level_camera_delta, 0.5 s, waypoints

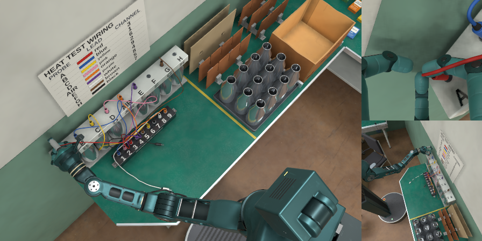R -461 1229 418, -63 45 63, 32 89 -31, 10, tips 0 -21 137, 9 5 135, -8 4 135. Base. Camera 1505, 1 92 39, 100 -1 0

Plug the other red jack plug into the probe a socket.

R499527500500500500490t500501499i497498498m505498498 B500500500
